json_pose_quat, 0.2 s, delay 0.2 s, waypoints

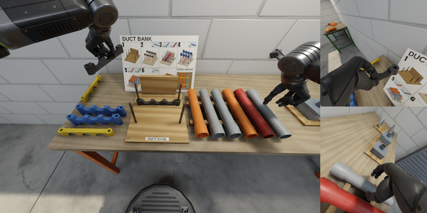R 502 -500 97, 0 7 -100, -1 -100 -7, 49, tips 15 15 124, 23 79 125, 6 79 125, -10 40 66, -22 39 60. L 648 225 246, 42 -13 -90, -29 -96 0, 13, tips 14 -33 126, 20 -61 127, 5 -61 125, -10 -40 66, -21 -39 60. Base. Head 1 39. Camera 170 0 447, 65 1 -76, 1 -100 0
{"right": {"position": [0.502, -0.500, 0.097], "rotation": [0.035, -0.999, 0.003, -0.001], "gripper": 0.049, "thumb": [0.015, 0.015, 0.124], "index": [0.023, 0.079, 0.125], "middle": [0.006, 0.079, 0.125], "ring": [-0.010, 0.040, 0.066], "little": [-0.022, 0.039, 0.060]}, "left": {"position": [0.648, 0.225, 0.246], "rotation": [0.033, 0.963, -0.145, 0.225], "gripper": 0.013, "thumb": [0.014, -0.033, 0.126], "index": [0.020, -0.061, 0.127], "middle": [0.005, -0.061, 0.125], "ring": [-0.010, -0.040, 0.066], "little": [-0.021, -0.039, 0.060]}, "base": [0.000, 0.000, 0.000], "head": [0.015, 0.675]}

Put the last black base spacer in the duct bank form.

{"right": {"rotation": [0.037, -0.999, -0.002, -0.003], "thumb": [0.015, 0.014, 0.124], "index": [0.023, 0.078, 0.125], "middle": [0.006, 0.078, 0.125], "little": [-0.021, 0.040, 0.060]}, "left": {"position": [0.590, 0.158, 0.259], "rotation": [0.070, 0.927, -0.300, 0.213], "gripper": 0.000, "thumb": [0.014, -0.052, 0.120], "index": [0.020, -0.053, 0.125], "middle": [0.005, -0.052, 0.121]}, "base": [0.001, -0.001, 0.000], "head": [0.013, 0.673]}
